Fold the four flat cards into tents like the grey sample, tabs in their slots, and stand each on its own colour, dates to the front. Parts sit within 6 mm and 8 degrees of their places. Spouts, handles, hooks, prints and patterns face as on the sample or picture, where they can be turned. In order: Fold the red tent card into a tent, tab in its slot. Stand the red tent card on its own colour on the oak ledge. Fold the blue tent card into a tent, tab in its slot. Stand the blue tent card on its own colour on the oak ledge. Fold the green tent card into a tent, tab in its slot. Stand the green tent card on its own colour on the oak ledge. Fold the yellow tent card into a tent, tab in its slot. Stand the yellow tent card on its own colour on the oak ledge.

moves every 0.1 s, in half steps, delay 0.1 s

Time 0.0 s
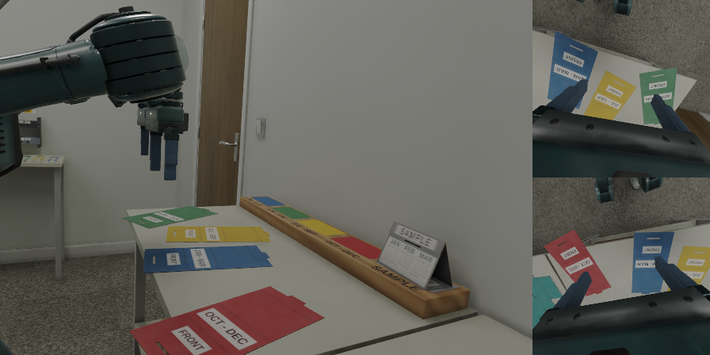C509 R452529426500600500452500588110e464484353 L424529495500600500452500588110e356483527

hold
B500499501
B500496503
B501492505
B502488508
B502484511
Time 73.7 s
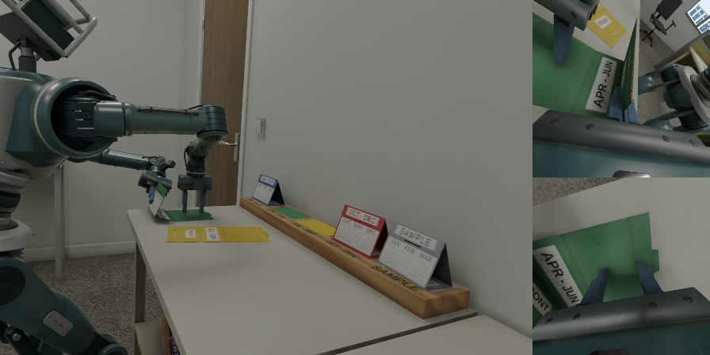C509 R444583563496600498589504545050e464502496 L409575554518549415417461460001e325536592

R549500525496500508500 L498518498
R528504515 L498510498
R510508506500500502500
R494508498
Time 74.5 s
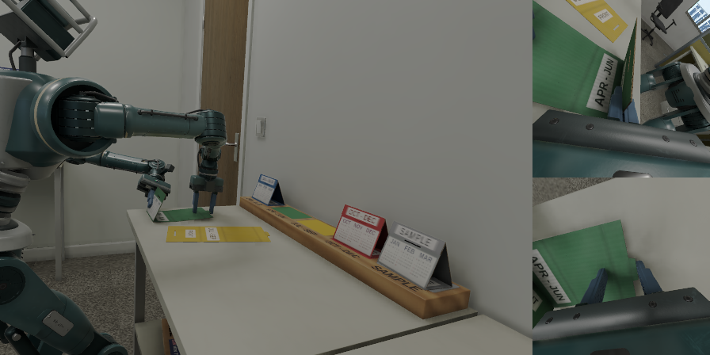C509 R450584566493600497589508544051e463505498 L408578553518549414417460460001e324538591

R478506491506500486500
R474504491
R474504491498498504500
R484504494
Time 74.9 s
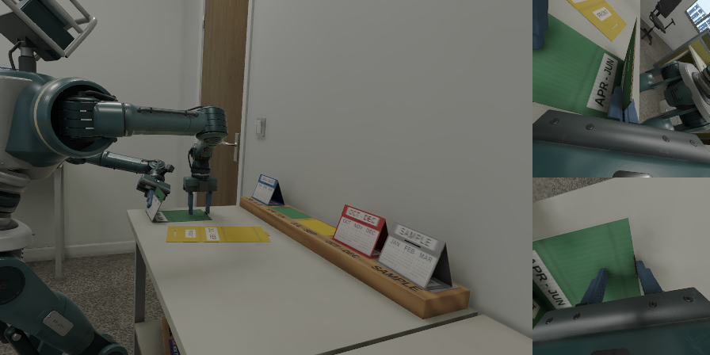C509 R447584564500600500590500544050e464503496 L408578554517549414417460461001e325538591

R494504496
hold
hold
R500480500498500502471
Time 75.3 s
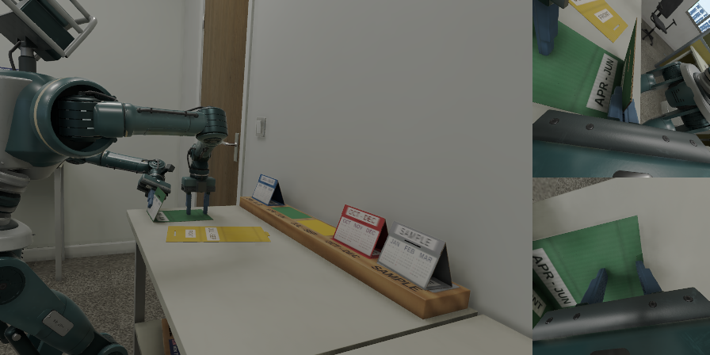C509 R446585564499600500590501545050e464503496 L408578554518549415417460460001e325538591

R506462502 L502502502
R536462517502500498500 L500502500
R565480531
R573502532
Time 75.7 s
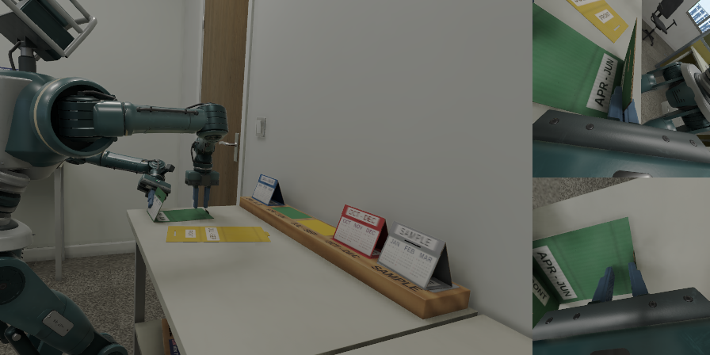C509 R451579566499600500590501544022e464501496 L408578554518549415417461460001e325538591

R561518529500500498500
R534532517
R512540506
R492526496
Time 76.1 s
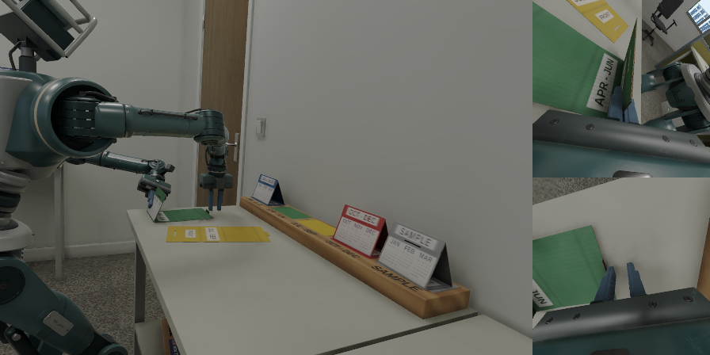C509 R461583571500600499590501544021e462505499 L408578554518549415417461460001e324538591

R482506490e504490494
R482482490 L500500500
R484470492
R484464494
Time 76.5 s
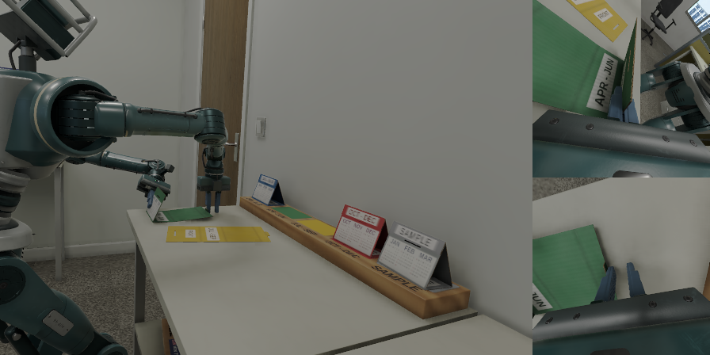C509 R459583569501600500590499544020e462504499 L408578554517549414417460460001e325538591

R480462492500500502500
R470462487
R460460481
R445452475
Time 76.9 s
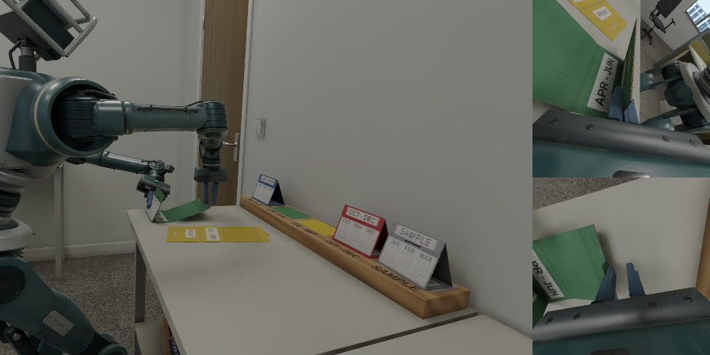C509 R456575568501600501590498544019e464499496 L407579553517549414417459461001e325538591

R439446471
R437442469
R433450466
R429462464
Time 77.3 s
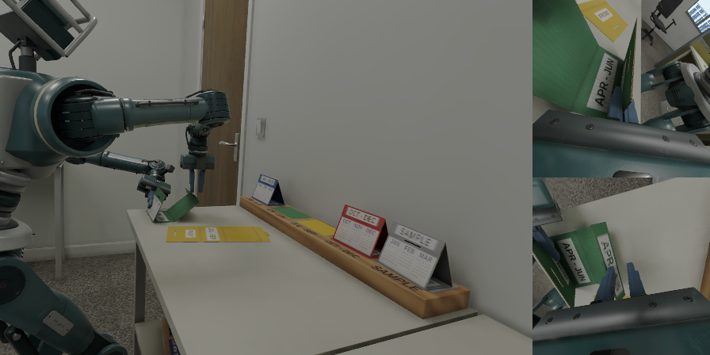C509 R441562561500600501590499544021e465490492 L408579554518549415417460460001e325538591

R427476462498500500500
R427490462e494480502
R433502466e492484506
R445510473502500496500
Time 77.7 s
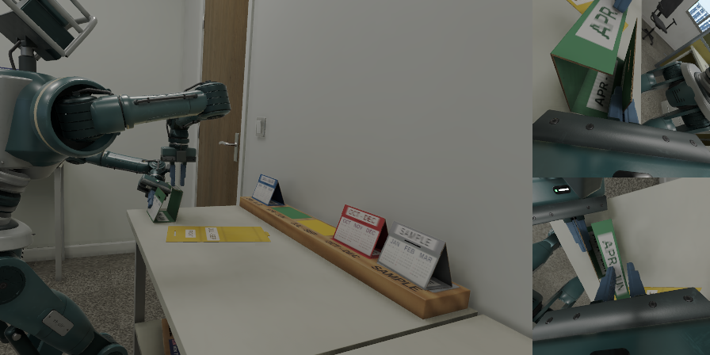C509 R428558555500600501590499544021e465487491 L408578554518549415417461460001e325538591

R460512479504500492500
R472512485506500488500
R478512487506500486500
R480512490508500484500
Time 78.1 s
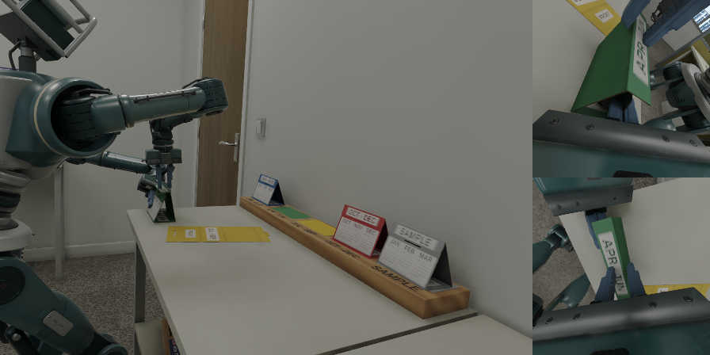C509 R419560550507600504590492544021e463485493 L408578554518549415417461460001e325538591

R484514492510500480500
R490516494511500474500
R494516496513500472500
R498518500509500478500
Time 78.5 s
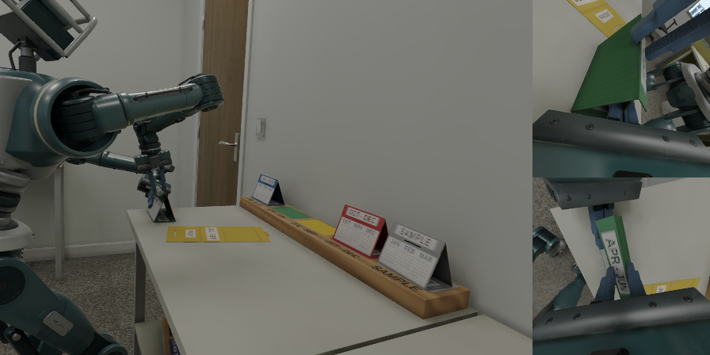C509 R416563549523597512587474542021e459482498 L408578554518549415417461460001e325538591

R500520500506500488500
R504522502
R504522502
R502516500 L500498500500500500500
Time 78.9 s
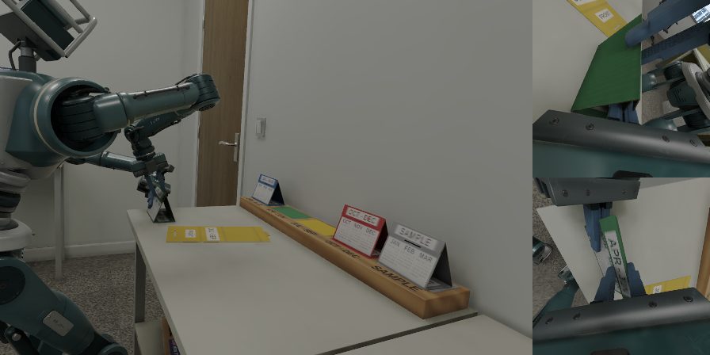C509 R417566549531594516584465541022e456481502 L408579554519549415417462460001e324538591

R498510498 L500498500500500496500
L500496500502500494500
L500496500502498494500
R498504500
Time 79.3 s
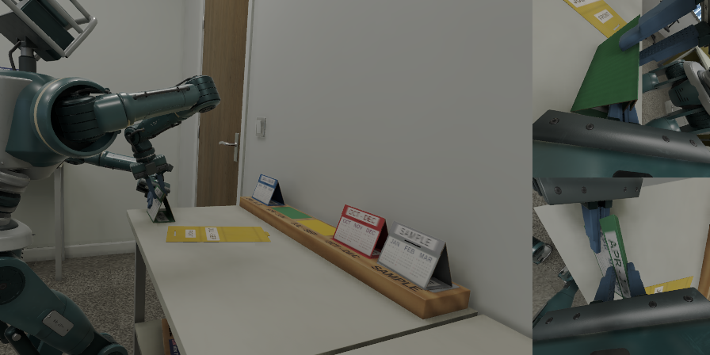C509 R417567549531594516584465541022e456483503 L408578554520550416416465459001e323538592

hold
hold
R498502500498500502490
R498502500498500502490
R498502500498500502490
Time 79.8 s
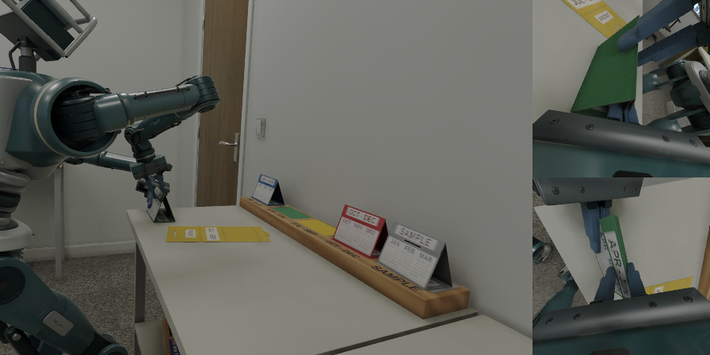C509 R417567549531594515584465541022e456483503 L408578554521550416416466459001e322538592

R498504498500500502496
hold
hold
hold
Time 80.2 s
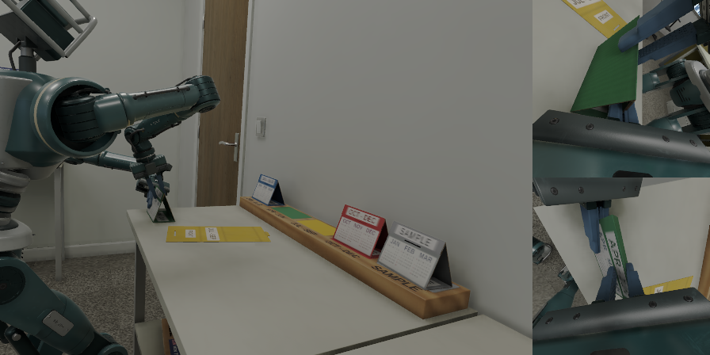C509 R417567549531594516584465541018e456483503 L408578553521550416415466459001e322538592

hold
hold
hold
L500500500500500500500
hold
hold
hold
L500500500500500500500
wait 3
L500500500500500500512
hold
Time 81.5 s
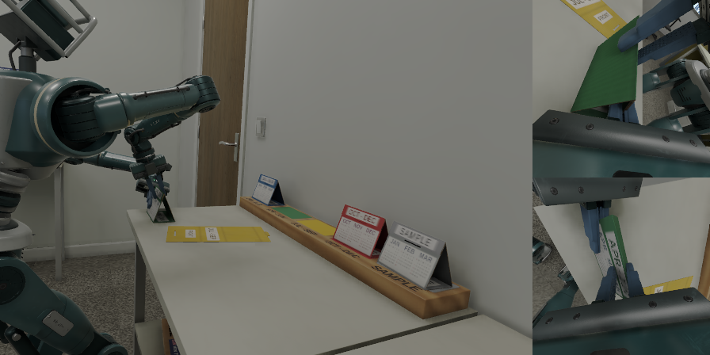C509 R417567549532594516584465541018e456483503 L408578553521550416415467459002e322538592

hold
hold
L500498506500500502500
L497486524498500502500
L491472546
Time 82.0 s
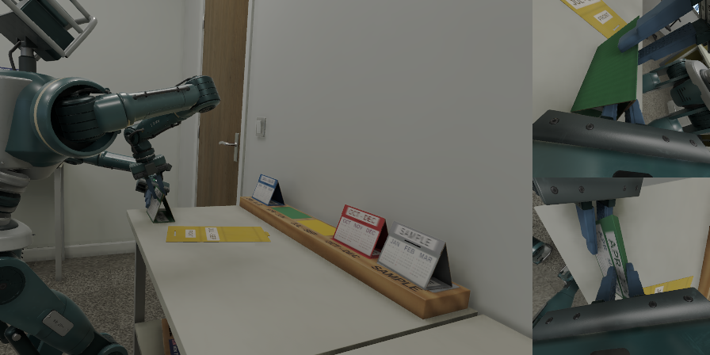C509 R417567549531594516584465541018e456483503 L408578554521550416415466459013e322538592

L484460566
R502496502 L474454573500500498500
R508476504 L453460551506500490500
R520452508500500500500 L430472518510500480500
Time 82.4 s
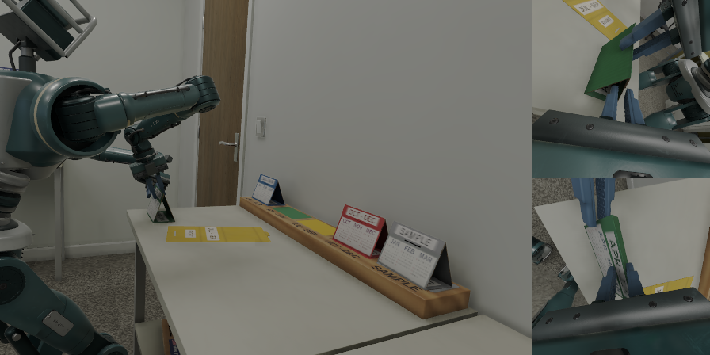C509 R417567549531594515584465541018e456483503 L405571566521550416415466459013e320534594

R542442507 L420486482513500474500
R568444504 L421496458515502470500
R592464498 L441504443519504472500
R604482492 L465506437521508472500
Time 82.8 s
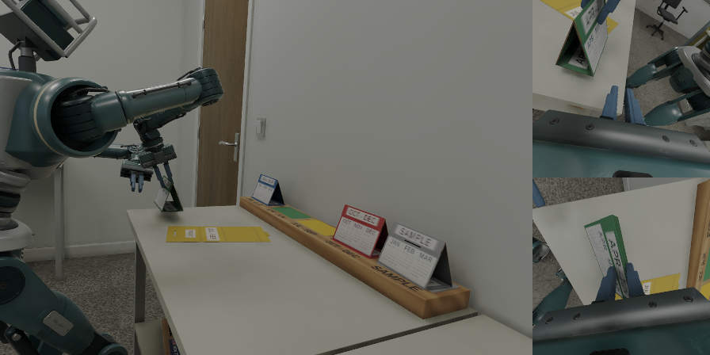C509 R425557550531594515584465541018e460478494 L389567565530553421411486457013e299533596

R610490491e534504425 L486506434523510473500
R612490491e528504429 L498508432525510475500
R608490490e523506435 L504508432525510477500
R608490490 L508508430525512477500
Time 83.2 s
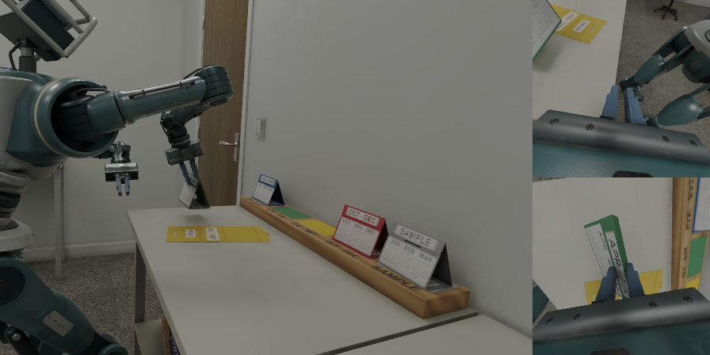C509 R450553548531594515584466541018e469479475 L385568549537560430408514463013e289533594

R610492491 L510508430525512477500
R610490491 L508508434525512477500
R608492492 L507508440524510479500e520504502
R608490492502500498500 L507506448520508482500e522504501
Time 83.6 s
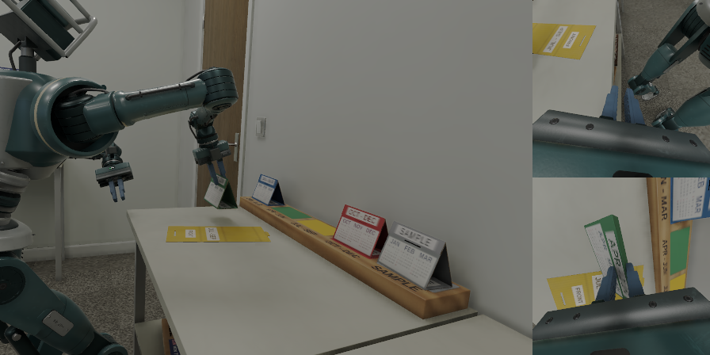C509 R471552546531594515585466541018e471482467 L387569537542566437409532474013e292535594

R608490492 L505502470512504490500
R604490492 L502500490504502496500
R588492494 L500500502
R564494495
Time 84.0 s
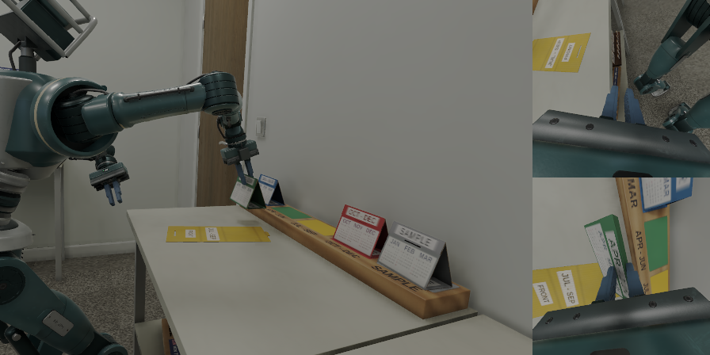C509 R493550544531594515584465541018e473485462 L388570529545567442412543481013e295535594

R534496497
R510498500
hold
hold
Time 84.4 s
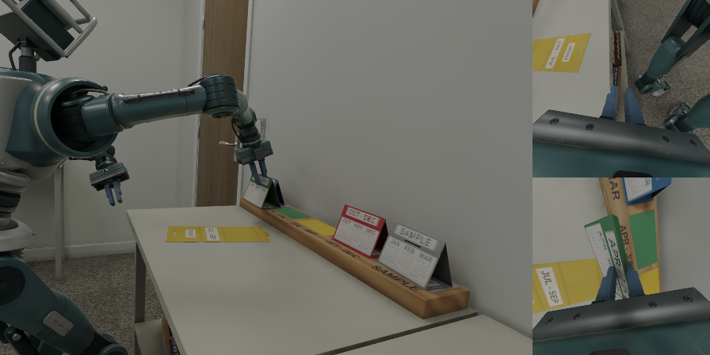C509 R502549543532594515584465541018e473486462 L388570530545567442412543481013e295535594

R522502509
R548506521e497500530
R569510530502498502500
R579510534
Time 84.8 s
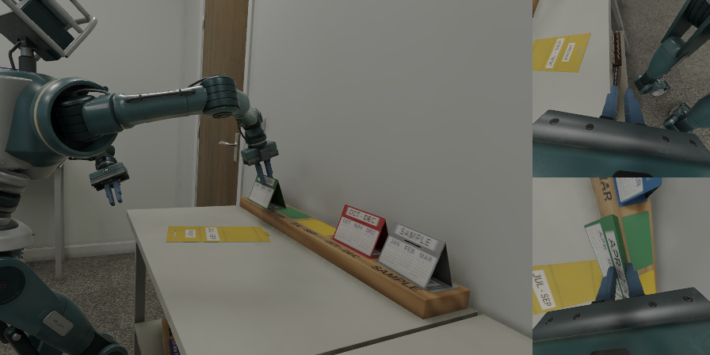C509 R509550546531594515584465541018e473486465 L388570530545567442412543481013e294535594

R583510532
R579510532
R561518527
R538526517
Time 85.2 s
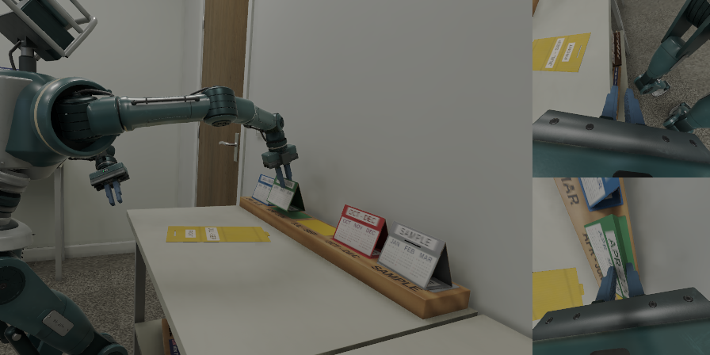C509 R525552553530594516584466541018e471491478 L388570530545567442412543481013e294535594

R520528508
R508524504
R500516502
hold
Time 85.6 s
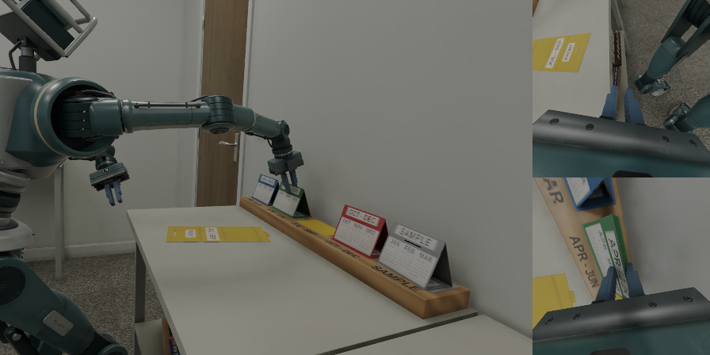C509 R529558554531594516584465541018e469496484 L388570530545567442412543481013e295535594

hold
hold
R500502498502502502532 L500500500500500500517
hold
hold
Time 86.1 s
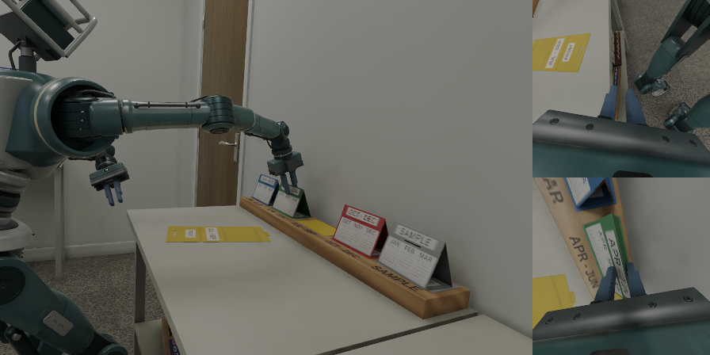C509 R528558554531594516584465541025e470496484 L388570530545567442412543481021e294535594

hold
hold
hold
R496488498
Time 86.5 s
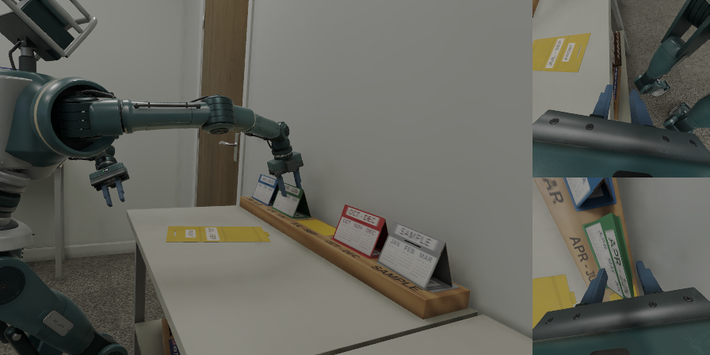C509 R528558554531594517584465541050e470496484 L388570530545567442412543481030e294535594

R490468494
R482450490
R474440485498498500500
R455446477496498504500
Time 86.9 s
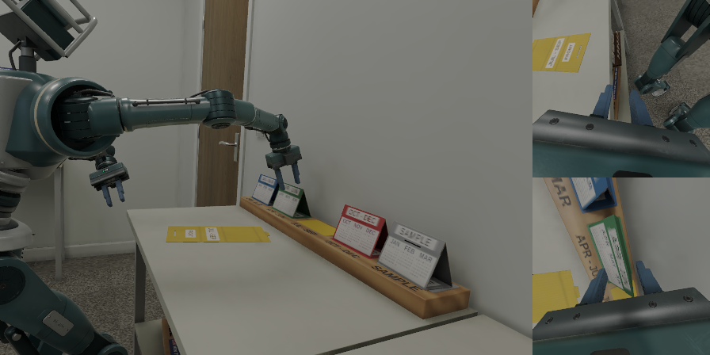C509 R526551553531594517584465541050e470492480 L388570530545567441412543481030e294535594

R429464468494500508500
R409482462494500510500
R401492460494502512500e505476444
R399506468492504514500e501482460
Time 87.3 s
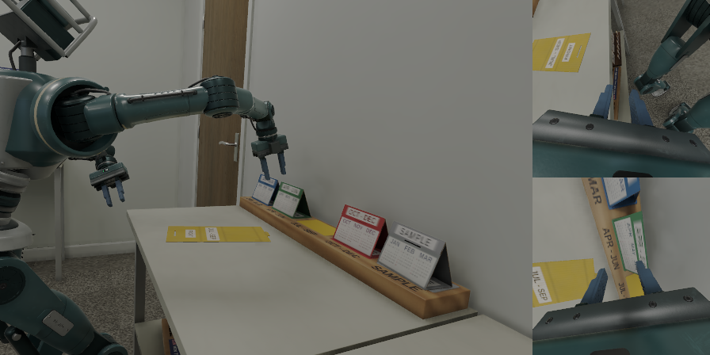C509 R511544546526596514586471542050e472486470 L388570530545567441412543481030e294535594

R397522478492506514500e499490478
R398536490492510516500
R402548498492512516500
R408554506494514516500
